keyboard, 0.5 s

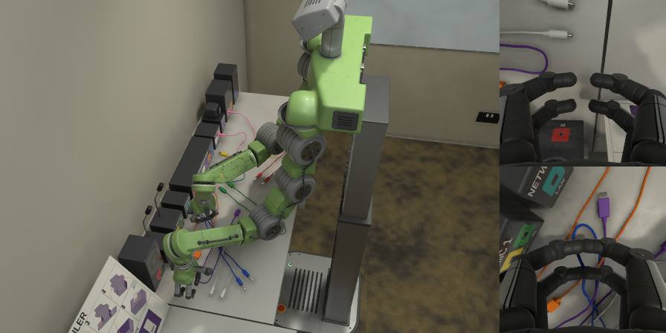R -240 1340 1105, -15 97 20, 92 6 40, 0, tips 18 -4 131, 18 5 132, -18 6 130, -18 -5 129. L -256 1325 785, 0 100 0, -23 0 -97, 14, tips 18 15 131, 18 -15 130, -18 -15 131, -18 15 131. Base. Camera 2249, -3 70 72, 100 4 0

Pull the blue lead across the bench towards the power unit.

R> d19 r55 s5 k10 e25 l2
